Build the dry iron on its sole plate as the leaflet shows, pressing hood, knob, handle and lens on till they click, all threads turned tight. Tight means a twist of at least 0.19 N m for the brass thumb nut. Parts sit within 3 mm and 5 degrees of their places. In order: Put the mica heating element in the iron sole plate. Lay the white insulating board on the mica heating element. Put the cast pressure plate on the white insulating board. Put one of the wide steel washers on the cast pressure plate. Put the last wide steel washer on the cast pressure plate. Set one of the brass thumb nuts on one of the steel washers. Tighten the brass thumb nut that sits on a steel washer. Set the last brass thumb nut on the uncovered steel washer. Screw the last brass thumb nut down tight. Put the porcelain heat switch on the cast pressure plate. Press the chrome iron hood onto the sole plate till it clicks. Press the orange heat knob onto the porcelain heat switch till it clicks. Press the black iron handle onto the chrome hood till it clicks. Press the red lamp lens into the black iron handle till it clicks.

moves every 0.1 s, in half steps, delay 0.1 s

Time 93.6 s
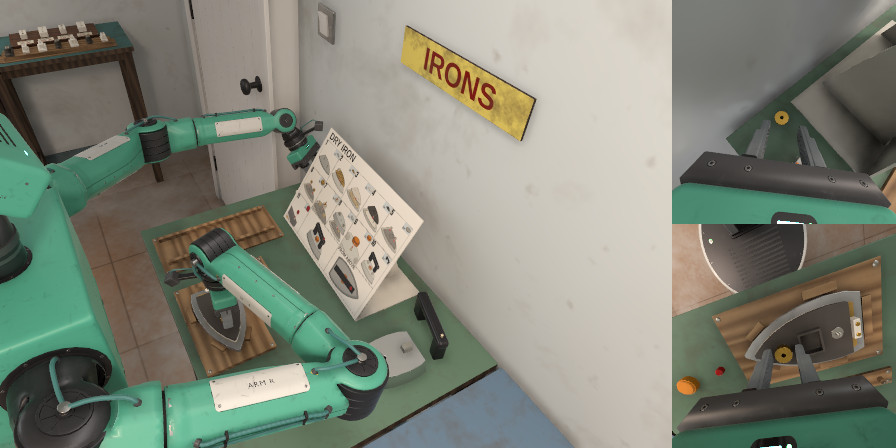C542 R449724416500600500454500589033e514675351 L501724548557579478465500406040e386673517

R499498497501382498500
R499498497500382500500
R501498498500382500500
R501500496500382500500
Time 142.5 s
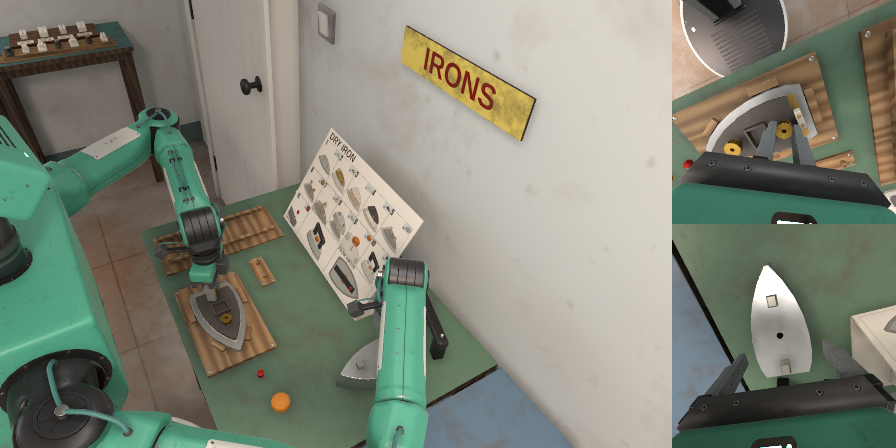C542 R540719396500600501459500591110e522667305 L438725433500600500516500599022e395664516

L498498499501618503500
L498498499501616503500
L498498499501616503500e507482498
L498498499499618502500
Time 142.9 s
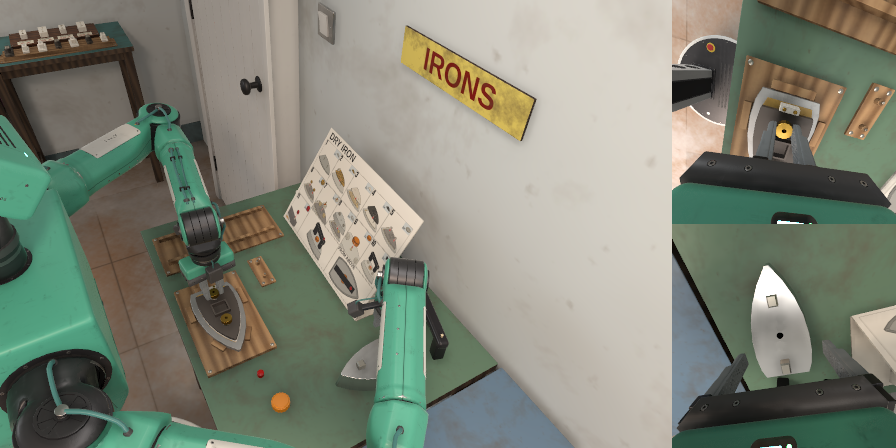C542 R540719396500600501459500591110e522667305 L438725433500600500586500550022e396661516

L498498499499618502500
L498498499499618502500e503484499
L498498499501618503500
L498498499501618503500
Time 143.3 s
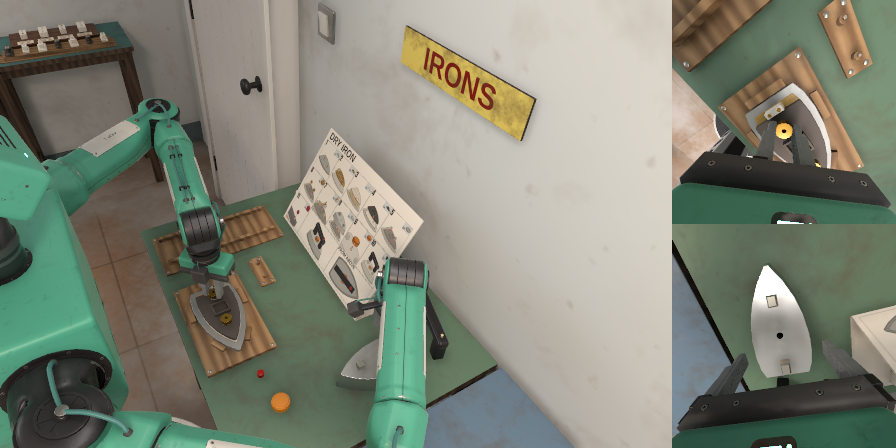C542 R540719396500600501459500591110e522667305 L438725433500600500594500465022e396657516

L498498499501618503500
L498498499501616503500e504482499
L500498500501616503500
L500498500501618503500
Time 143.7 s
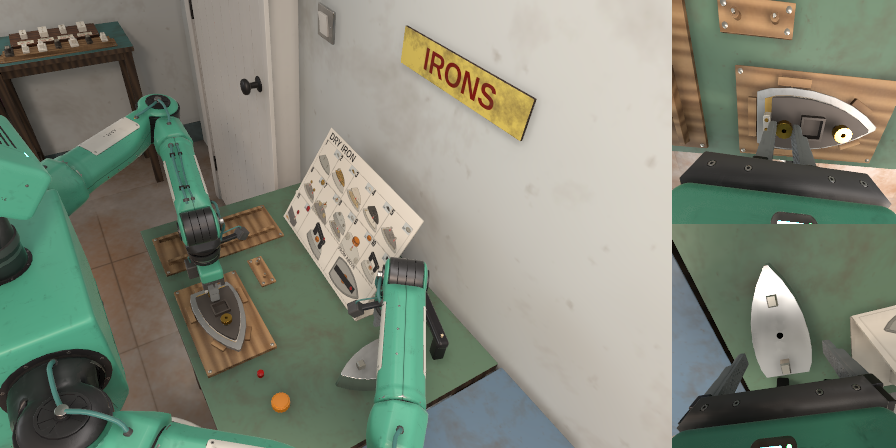C542 R540719396500600500459500591110e522667305 L437725433500600500532500405022e397654515

L500500500499618502500
L498500499499618502500
L499500497500610500511e503484499
L499498497500572500500
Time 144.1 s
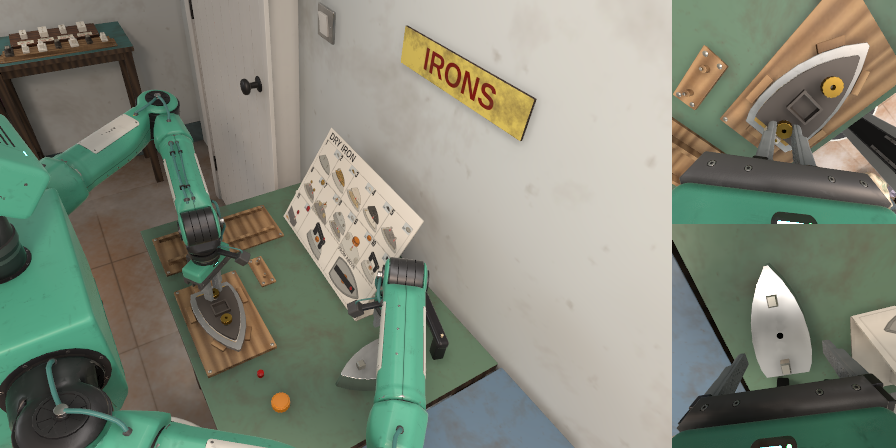C542 R540719396500600501459500591110e521667305 L437725433500600500447500415022e397652515

L498498499502524501500
L498498499500460500500
L498498499498408499500
L498498499501386498500
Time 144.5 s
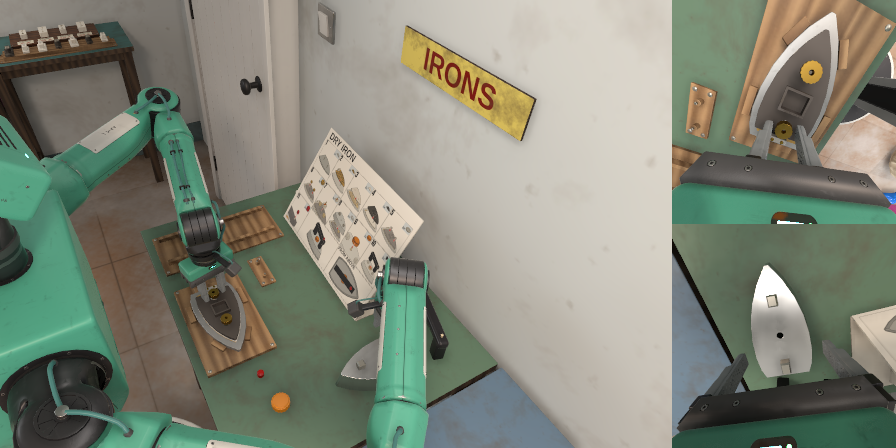C542 R540719396500600501459499591110e522667305 L438725433500600500432500427033e398650515

L498500499501382498500
L498500499501382498500e497510503
L498500499501384498500
L498498499501384498500
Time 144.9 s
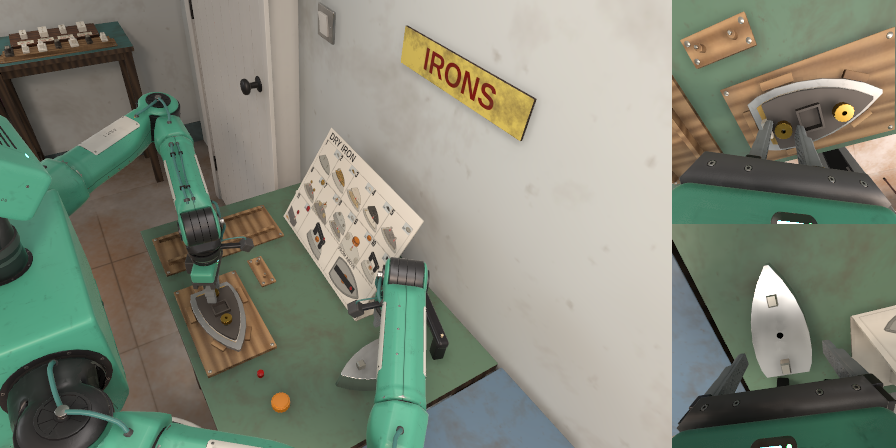C542 R540719396500600501459500591110e522667305 L438725433500600500513500401033e397653515

L498498499501382498500
L498498499501382498500e497510503
L498500499501382498500
L498498499501382498500
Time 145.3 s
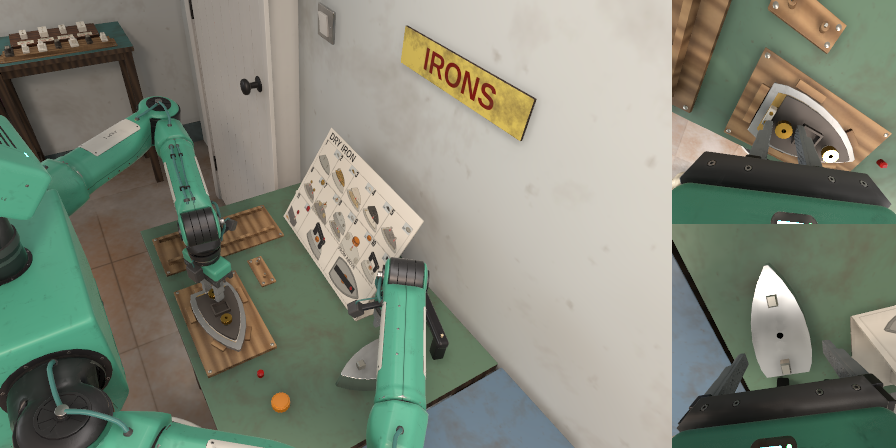C542 R540719396500600501459500591110e522667305 L438725433500600500585500447033e397656515

L498498499501384498500
L498500499499384497500
L498500499499382497500e496512499
L498498499501382498500
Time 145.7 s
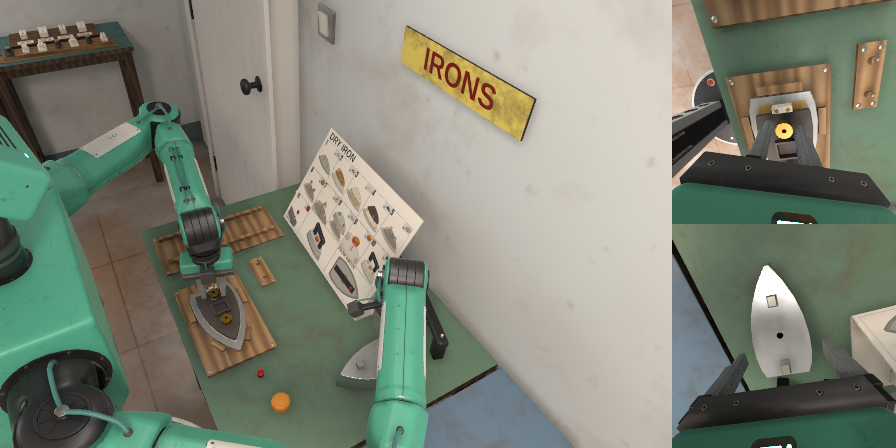C542 R540719396500600501459499591110e522667305 L438725433500600500595500531033e396660516

L498498499501382498500
L498500499501384498500
L498500499501384498500e497514501
L498500499501382498500
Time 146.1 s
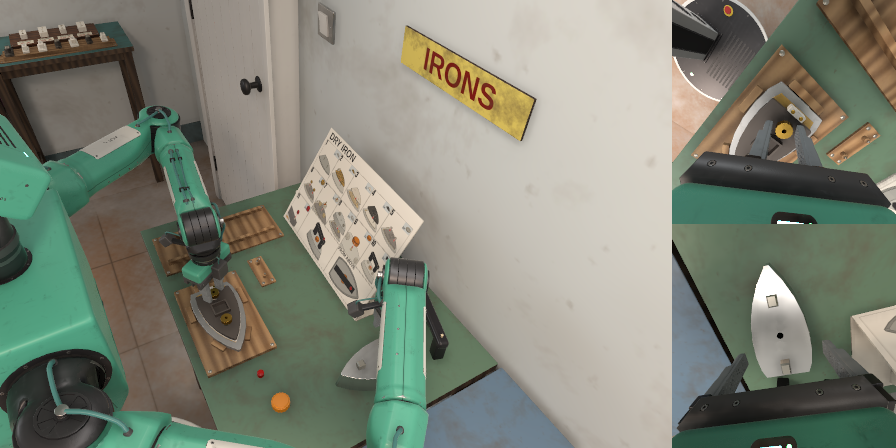C542 R540719396500600501459500591110e522667305 L438725433500600500536500593033e395663516

L498498499499382497500
L498498499499382497500e494516500
L498498499501384498500
L499498497501384498500
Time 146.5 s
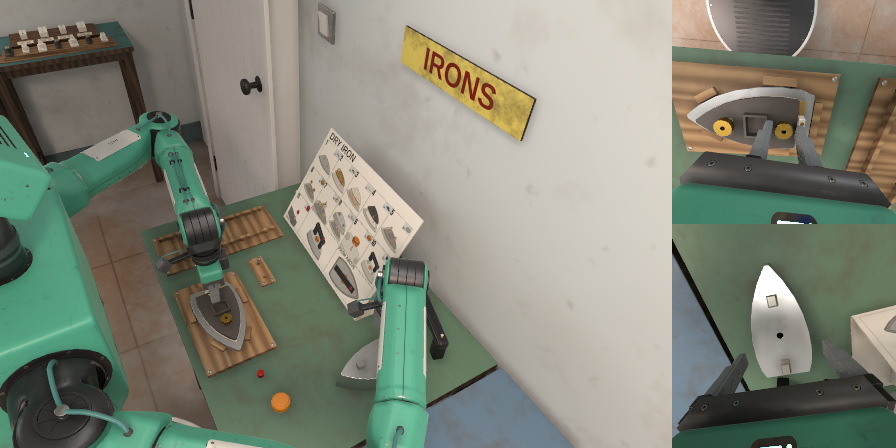C542 R540719396500600501459500591110e522667305 L437725434500600500450500587033e394666516

L499500497501390498500e497514501
L498500499501432498500
L498498499500476500500
L498498499
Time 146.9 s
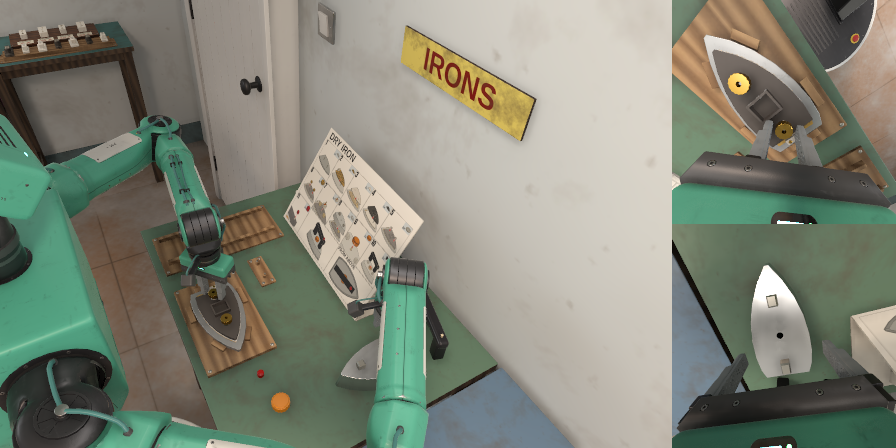C542 R540719396500600501459500591110e522667305 L438725433500600500405500531033e395669515

hold
L498498499500508500482
L498498499500544500500
L498500499500584500500
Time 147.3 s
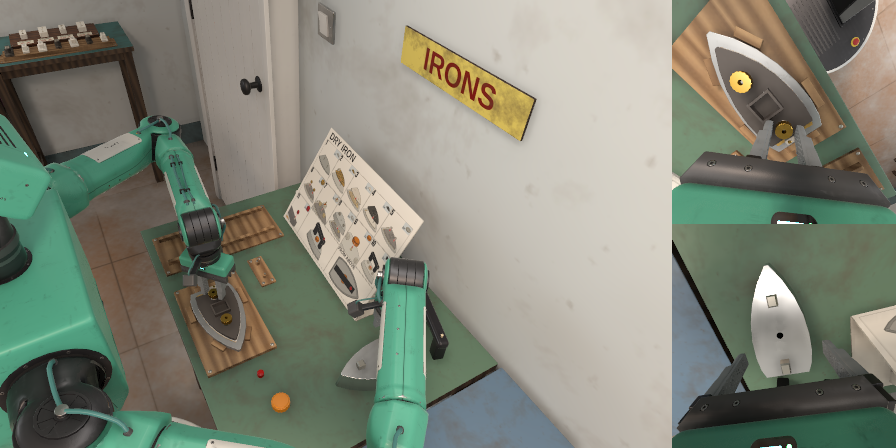C542 R540719396500600501459500591110e522667305 L438725433499600500405499531025e395669515

L498500499499604502500
L498500499499608502500e501482503
L498500499499606502500
L498500499499606502500
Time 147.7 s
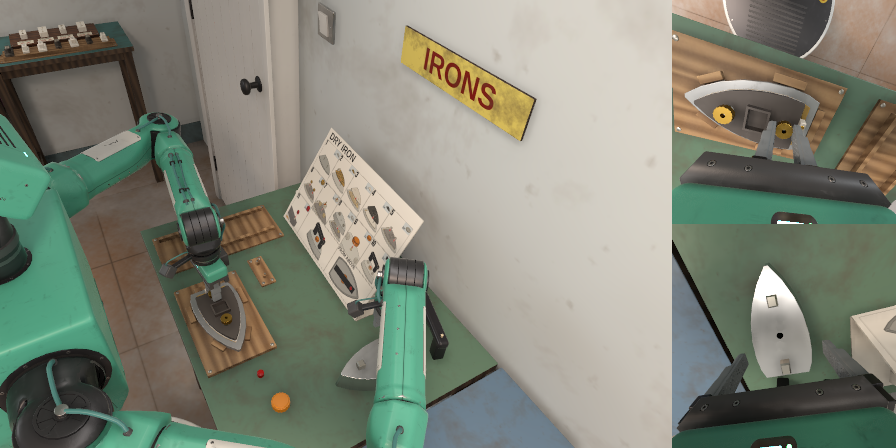C542 R540719396500600501459500591110e522667305 L438725433500600500449500586024e395666515

L498500499501606503500
L498500499501606503500e507484498
L498500499501606503500
L498500499501608503500
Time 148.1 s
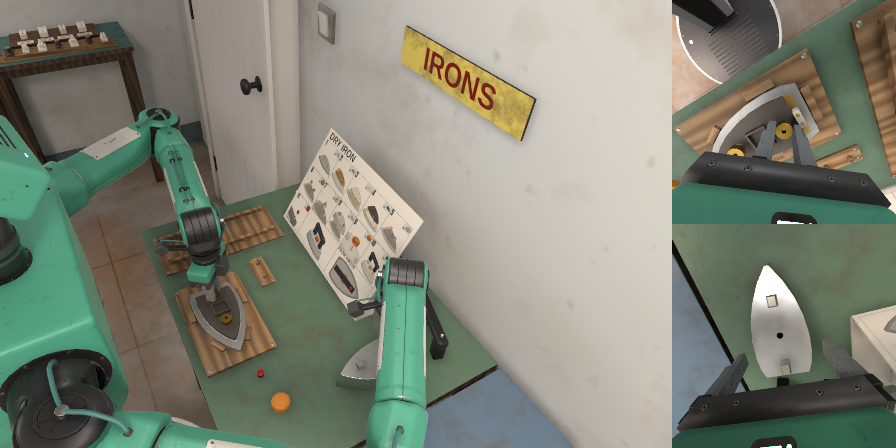C542 R540719396500600501459500591110e522667305 L438725433500600500526500597024e395663516

L498500499499608502500e502484501
L498500499500606500500
L498500499500606500500
L498500499501606503500
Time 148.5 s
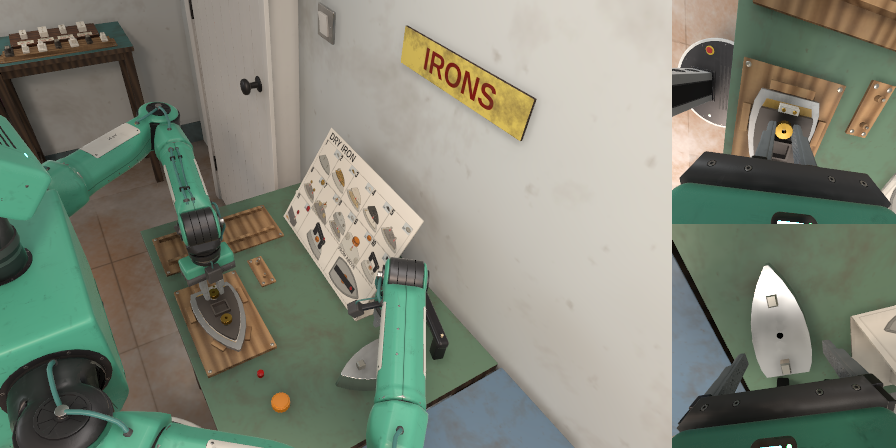C542 R540719396500600501459500591110e522667305 L438725433500600500588500548024e396660516

L498500499501606503500e504486499
L498500499499604502500
L498500499499586502500
L498500499501566503500
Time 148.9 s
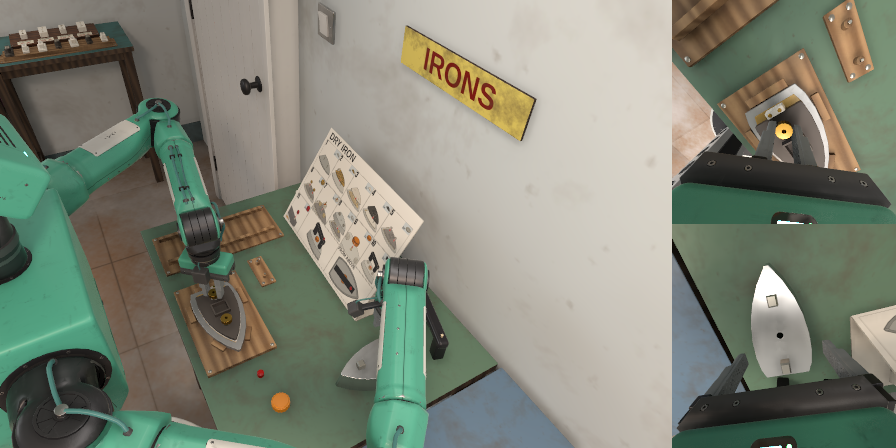C542 R540719396500600501459499591110e522667305 L438725433500600500596500471024e396657516

L498500499501556503500
L498498499500554500500
L498498499500554500500e499490502
L498498499500554500500
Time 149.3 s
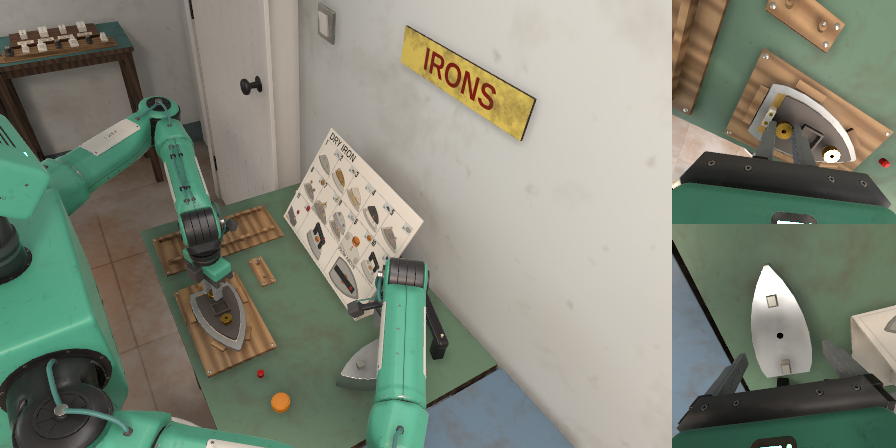C542 R540719396500600501459500591110e522667305 L438725433500600500574500432022e396656515

L498498499500542500500
L498498499500496500500
hold
hold
